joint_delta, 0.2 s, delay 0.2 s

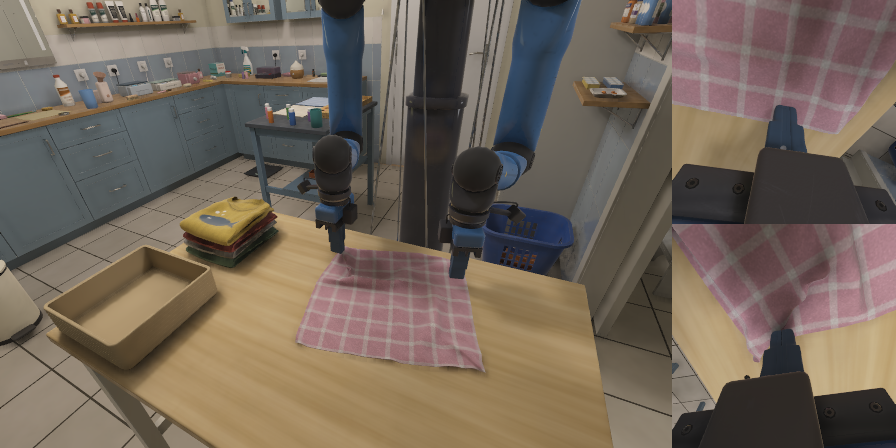R joints -16 -5 117 0 -112 -69, 381 -127 839, 0 0 -100, 100 -8 0, 0. L joints -15 -6 117 0 -111 -63, 381 138 838, 0 0 -100, -98 -22 0, 0. Torso joints 680. Base. Camera 942 127 1284, -77 -35 -53, -39 92 -5

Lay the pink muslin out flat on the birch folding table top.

R499503456500542501505 L509502457500541453503 B500500500
